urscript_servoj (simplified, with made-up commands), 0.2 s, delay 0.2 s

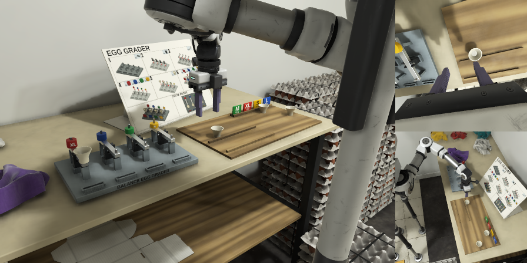R joints -73 106 100 117 79 74 -56, 661 119 110, 0 0 -100, 25 -97 0, 56. Torso joints 651. Base. Camera -153 518 423, 84 -38 -39, -41 -91 1
servoj([-1.2729, 1.8529, 1.7457, 2.0370, 1.3847, 1.2904, -0.9695])
rq_move(124)
set_torso([0.651])
set_base([0.000, 0.000, 0.0000])

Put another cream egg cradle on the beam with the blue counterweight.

servoj([-1.1536, 1.8203, 1.8005, 2.0272, 1.4383, 1.2575, -1.0855])
set_base([0.000, 0.000, -0.0001])
